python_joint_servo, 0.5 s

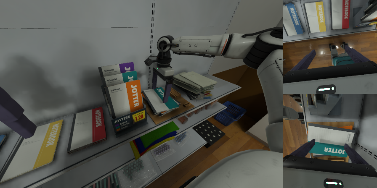R joints 124 52 -122 88 -70 87 -51, 496 -344 93, 0 0 -100, 99 -16 0, 128. L joints 149 39 -109 107 -43 98 -117, 334 166 263, 0 0 -100, 0 -100 0, 128. Torso joints 392. Base. Head -28 36. Camera 147 -41 416, 71 -38 -59, -47 -88 0
right.servo_j([2.164, 0.906, -2.135, 1.534, -1.216, 1.514, -0.891])
right.gripper.move(0.128)
left.servo_j([2.593, 0.685, -1.909, 1.865, -0.743, 1.702, -2.044])
left.gripper.move(0.128)
torso.move(0.392)
base.move(0.000, 0.000, 0.000)
head.move(-0.486, 0.633)

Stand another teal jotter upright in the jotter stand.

right.servo_j([2.129, 0.917, -2.143, 1.550, -1.239, 1.474, -0.878])
head.move(-0.485, 0.633)
